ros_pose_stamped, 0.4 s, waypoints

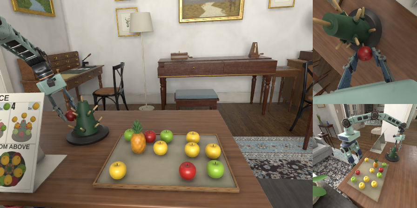R 700 169 97, 11 -31 -95, -81 53 -26, 50. Base. Camera -77 -361 417, 93 14 -33, 14 -99 -5
pose: {position: {x: 0.6997, y: 0.1686, z: 0.0967}, orientation: {x: 0.457, y: -0.874, z: 0.163, w: 0.024}}
gripper: {position: 0.0499}
base: {forward: 0.0000, left: 0.0000, turn_left: 0.000}

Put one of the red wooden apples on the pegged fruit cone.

pose: {position: {x: 0.6967, y: 0.1613, z: 0.0894}, orientation: {x: 0.457, y: -0.874, z: 0.167, w: 0.022}}
gripper: {position: 0.0421}
base: {forward: 0.0001, left: -0.0001, turn_left: 0.000}
